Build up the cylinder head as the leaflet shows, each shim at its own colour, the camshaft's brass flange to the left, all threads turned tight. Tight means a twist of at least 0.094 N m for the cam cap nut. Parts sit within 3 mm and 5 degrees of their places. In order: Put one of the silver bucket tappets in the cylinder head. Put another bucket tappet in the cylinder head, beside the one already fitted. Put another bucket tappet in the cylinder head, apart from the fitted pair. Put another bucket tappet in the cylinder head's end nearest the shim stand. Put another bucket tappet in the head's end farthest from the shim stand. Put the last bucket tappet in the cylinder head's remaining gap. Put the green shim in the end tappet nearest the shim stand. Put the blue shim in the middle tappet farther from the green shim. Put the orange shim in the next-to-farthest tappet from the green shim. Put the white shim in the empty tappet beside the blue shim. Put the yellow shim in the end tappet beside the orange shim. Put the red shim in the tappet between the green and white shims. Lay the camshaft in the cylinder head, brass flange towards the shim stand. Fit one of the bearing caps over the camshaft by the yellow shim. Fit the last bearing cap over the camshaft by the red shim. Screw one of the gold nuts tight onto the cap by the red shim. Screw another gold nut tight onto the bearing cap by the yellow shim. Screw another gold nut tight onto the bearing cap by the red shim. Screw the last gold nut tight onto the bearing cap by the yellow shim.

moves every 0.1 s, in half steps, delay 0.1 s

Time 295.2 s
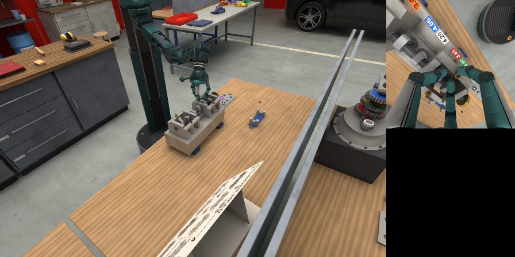C541 R500654497500600501528499596025t500481652i522512654m484509652e464620561

R474502533
R457504507i499499500
R450504483t500508497
R473498466t500508497
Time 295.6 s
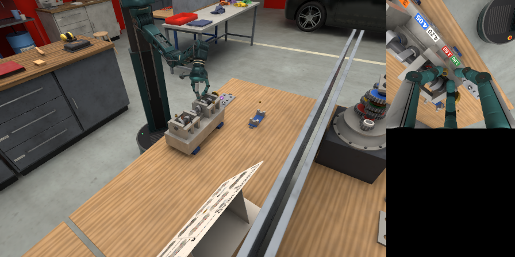C541 R495655501500600500528500596023t500478654i516509652m484509653e460627562

R508498458t500502499
R533500463m505497498
R543504485t500499501m507496497
R535502515m502499499
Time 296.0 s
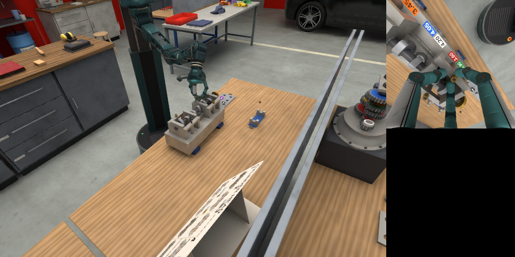C541 R497655495500600500528500596023t500482652i518511653m483510653e462618559

R524498543
R503500550i492496497
R476502534
R457504507i499499500
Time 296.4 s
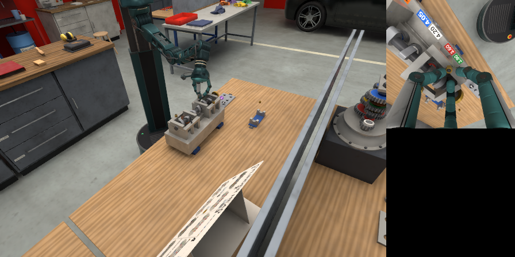C541 R499654502501600498528501596025t500474655i516509652m484509652e462625563

R449506485t500508497
R473498466t500508497
R508498458t500502499
R533500463
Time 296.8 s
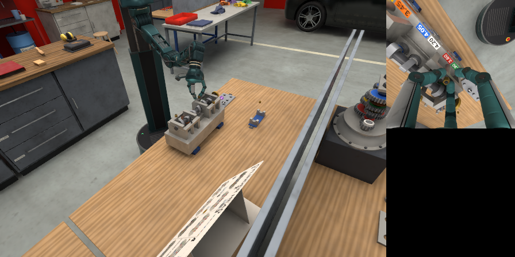C541 R493654498501600500528500596025t500482652i516509653m478513654e460623560

R543504485t500499501m507496498
R535500515m503499499
R524498543
R504500549i493496497m499500500
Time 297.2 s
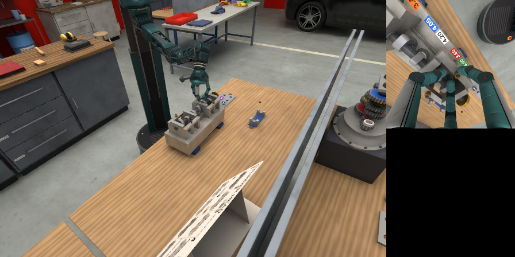C541 R500654499500600500528500596023t500481653i519511654m484509652e464620561

R476502534
R457504507i499500499
R449506485t500508497
R473498466t500508497
